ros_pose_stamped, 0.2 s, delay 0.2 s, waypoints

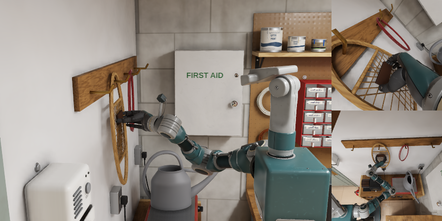R 590 -319 680, 100 0 -4, 0 -100 -1, 74, tips 12 4 125, 20 93 126, 3 94 125, -12 88 122, -27 90 109. Camera 296 968 997, 9 -97 -22, -100 -9 -1
pose: {position: {x: 0.5896, y: -0.3193, z: 0.6796}, orientation: {x: -0.720, y: 0.002, z: -0.694, w: 0.004}}
gripper: {position: 0.0741}
thumb: {thumb_x: 0.0116, thumb_y: 0.0043, thumb_z: 0.1246}
index: {index_x: 0.0203, index_y: 0.0928, index_z: 0.1255}
middle: {middle_x: 0.0033, middle_y: 0.0938, middle_z: 0.1251}
ring: {ring_x: -0.0125, ring_y: 0.0881, ring_z: 0.1217}
little: {little_x: -0.0274, little_y: 0.0896, little_z: 0.1091}

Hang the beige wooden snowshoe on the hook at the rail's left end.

pose: {position: {x: 0.5837, y: -0.3193, z: 0.7021}, orientation: {x: -0.711, y: 0.003, z: -0.703, w: 0.005}}
gripper: {position: 0.0598}
thumb: {thumb_x: 0.0179, thumb_y: 0.0381, thumb_z: 0.1207}
index: {index_x: 0.0203, index_y: 0.0729, index_z: 0.1256}
middle: {middle_x: 0.0040, middle_y: 0.0806, middle_z: 0.1243}
ring: {ring_x: -0.0125, ring_y: 0.0878, ring_z: 0.1217}
little: {little_x: -0.0274, little_y: 0.0893, little_z: 0.1095}
